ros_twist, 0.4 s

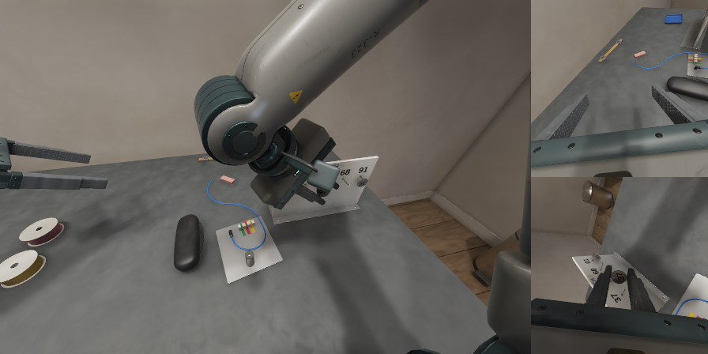R 382 -179 187, 25 -66 -71, -26 66 -70, 31. L 553 353 181, 53 -58 -62, -77 -64 -6, 128. Camera 138 -12 441, 77 -13 -63, -16 -99 0

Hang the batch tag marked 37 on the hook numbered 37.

right_twist: {linear: {x: 0.003, y: -0.013, z: -0.004}, angular: {x: -0.01, y: -0.01, z: 0.09}}
right_gripper: {position: 0.026}
left_twist: {linear: {x: 0.000, y: 0.000, z: 0.000}, angular: {x: 0.00, y: 0.00, z: 0.00}}
left_gripper: {position: 0.128}
